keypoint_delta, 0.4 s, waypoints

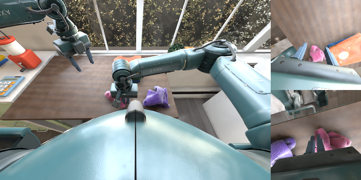R -48 416 224, -1 100 0, -100 -1 1, 8. L -236 275 343, 0 100 -1, 61 1 79, 60. Base. Head 0 54. Camera 1238, 0 81 58, 100 0 0

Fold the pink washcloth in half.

R496445508497500501497499503 L500500500 B500500500
